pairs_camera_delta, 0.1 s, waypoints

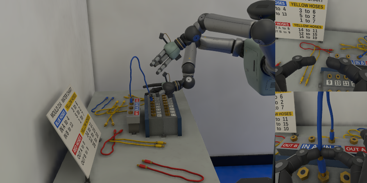R 62 15 1839, -96 29 -7, -16 -29 94, 0, tips 0 -10 130, 23 78 145, 0 7 131, -23 78 145. L 69 -126 1549, -78 59 19, 1 -30 95, 16, tips 0 18 129, 23 -102 129, 0 -16 131, -23 -101 131. Base. Camera 726, -5 -95 -30

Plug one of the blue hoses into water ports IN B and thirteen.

R: position x=+8 y=+6 z=+4 rotation rx=+0.3 ry=+0.9 rz=-0.3 grip=+1 thumb thumb_x=+0 thumb_y=+19 thumb_z=-15 index index_x=+0 index_y=+0 index_z=+0 middle middle_x=+0 middle_y=-28 middle_z=-24 ring ring_x=+0 ring_y=+0 ring_z=+0 | L: position x=+0 y=+0 z=+0 rotation rx=+0.2 ry=+0.4 rz=+0.4 grip=+1 thumb thumb_x=+0 thumb_y=+0 thumb_z=+0 index index_x=+0 index_y=+0 index_z=+0 middle middle_x=+0 middle_y=-1 middle_z=+0 ring ring_x=+0 ring_y=-2 ring_z=-2 | base forward=+0 left=+0 turn_left=+0.0
